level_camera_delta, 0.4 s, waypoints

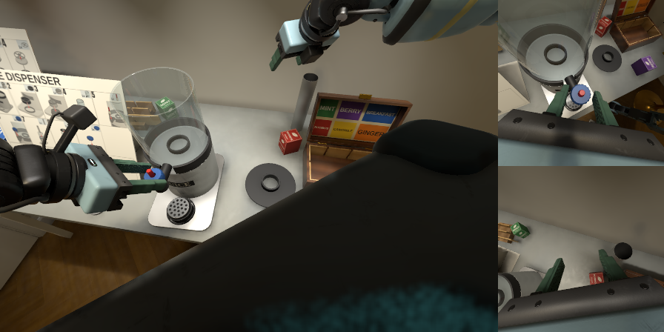R 95 262 486, -22 81 54, 93 1 38, 65. L -192 329 194, 44 78 46, 72 0 -69, 45. Base. Camera 543, 0 83 55, 100 0 0

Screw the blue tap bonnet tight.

R500500500 L502500499499452500500 B500500500
